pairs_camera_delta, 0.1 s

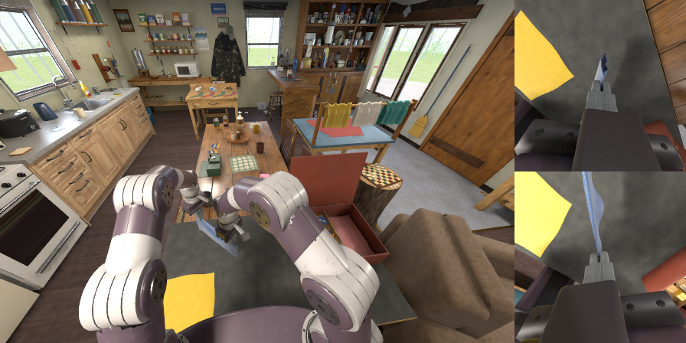R -102 276 685, -1 78 63, 54 -52 66, 2. L -258 202 768, 0 78 62, 54 -53 66, 2. Base. Camera 894, 0 -77 -63

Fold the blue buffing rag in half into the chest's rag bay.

R: position x=-1 y=+0 z=+1 rotation rx=-0.1 ry=+0.1 rz=-0.1 grip=+2 | L: position x=-1 y=+0 z=+2 rotation rx=-0.1 ry=+0.1 rz=-0.1 grip=-2 | base forward=-22 left=-44 turn_left=+0.1
